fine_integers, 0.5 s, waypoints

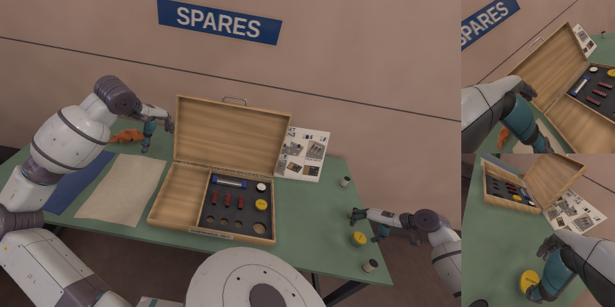R 624 -547 104, 1 1 -100, 69 72 1, 76, tips 22 10 153, 30 106 154, 5 106 154. L 680 378 382, 1 0 -100, -94 33 -1, 119, tips 21 14 152, 30 -130 154, 6 -130 154. Base. Camera 62 102 928, 74 0 -67, 11 -98 13
62385,-54654,10374,11700,29108,134,7553,2168,1018,15343,2958,10605,15437,529,10617,15443,68041,37759,38152,-18102,25623,-116,11900,2142,1372,15188,2986,-12959,15360,578,-13010,15449,0,0,0

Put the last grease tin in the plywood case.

62260,-55718,9474,11738,29098,59,7582,2178,994,15342,2934,10620,15434,530,10637,15447,68033,37760,38158,-18102,25622,-108,11900,2152,1363,15191,2991,-12958,15360,582,-13010,15449,9,-11,0
